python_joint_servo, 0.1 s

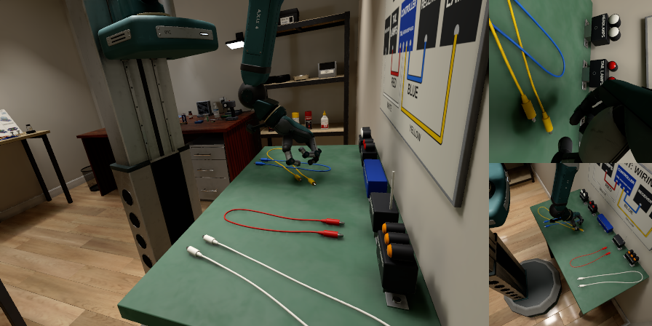R joints -12 79 117 -58 -54, 467 71 52, 37 -41 -83, 60 79 -13, 11, tips 17 28 106, 18 66 108, 6 43 74. Torso joints 936. Base. Camera 716 -506 298, -58 75 -33, 81 57 -12
arm.servo_j([-0.217, 1.375, 2.043, -1.016, -0.939])
arm.gripper.move(0.011)
arm.move_thumb(0.017, 0.028, 0.106)
arm.move_index(0.018, 0.066, 0.108)
arm.move_middle(0.006, 0.043, 0.074)
torso.move(0.936)
base.move(0.000, 0.000, 0.000)

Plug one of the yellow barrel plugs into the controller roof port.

arm.servo_j([-0.229, 1.458, 2.034, -1.155, -0.810])
arm.gripper.move(0.010)
arm.move_thumb(0.017, 0.029, 0.106)
arm.move_middle(0.006, 0.043, 0.075)
base.move(0.000, 0.000, 0.001)
